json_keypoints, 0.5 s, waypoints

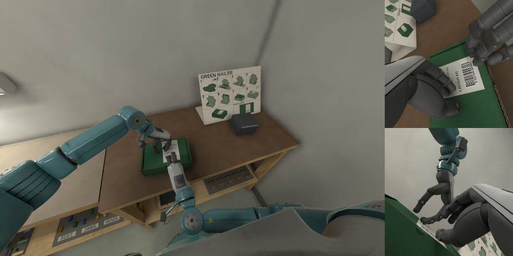R 405 -12 98, 85 4 -53, 53 2 85, 23, tips 15 28 124, 21 65 125, 4 66 125. L 486 24 84, -12 21 -97, -32 92 24, 21, tips 15 -28 124, 21 -64 126, 4 -64 125. Base. Head -16 47. Camera 127 -22 586, 66 -19 -73, -27 -96 0
{"right": {"points": [303.4, -16.6, 161.4, 394.2, -12.6, 80.2, 416.6, -11.8, 116.3], "thumb": [14.9, 28.0, 124.3], "index": [21.3, 65.4, 125.3], "middle": [3.9, 65.8, 125.3]}, "left": {"points": [501.1, -0.8, 200.9, 479.9, 42.9, 89.3, 492.9, 5.7, 79.7], "thumb": [15.2, -28.5, 124.3], "index": [20.6, -63.9, 125.6], "middle": [4.0, -64.2, 125.2]}, "base": [0.0, 0.0, 0.000], "head": [-0.278, 0.819]}

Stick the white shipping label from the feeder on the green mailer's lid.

{"right": {"points": [325.5, -76.4, 163.4, 416.0, -72.4, 81.8, 438.6, -71.5, 118.1], "thumb": [15.1, 27.9, 124.3], "index": [21.6, 65.0, 125.3], "middle": [4.0, 65.2, 125.7]}, "left": {"points": [504.0, 0.6, 190.5, 479.0, 52.8, 81.7, 497.2, 1.6, 67.4], "thumb": [14.9, -27.8, 124.8], "index": [23.6, -80.9, 127.6], "middle": [1.9, -78.0, 129.8]}, "base": [-0.1, 0.0, 0.000], "head": [-0.277, 0.819]}
